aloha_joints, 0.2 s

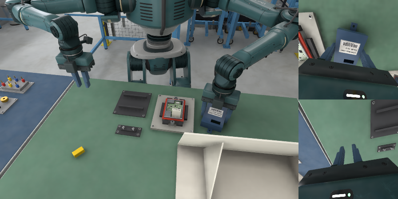R joints 88 80 -87 129 -90 91 -117, 337 -316 965, 1 0 -100, 24 97 0, 24. L joints 81 39 -95 101 -99 81 32, 453 157 870, -1 0 -100, 50 87 0, 72. Torso joints 394. Base. Camera 910 -93 1400, -73 2 -68, 6 100 -3
[1.412, 0.684, -1.651, 1.754, -1.719, 1.421, 0.562, 0.66, 1.538, 1.393, -1.518, 2.254, -1.569, 1.584, -2.043, 0.21, 0.394, 0.000, 0.000, 0.000]

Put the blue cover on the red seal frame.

[1.448, 0.683, -1.626, 1.774, -1.685, 1.465, 0.576, 0.56, 1.538, 1.394, -1.518, 2.254, -1.569, 1.584, -2.044, 0.21, 0.394, 0.000, 0.000, 0.000]
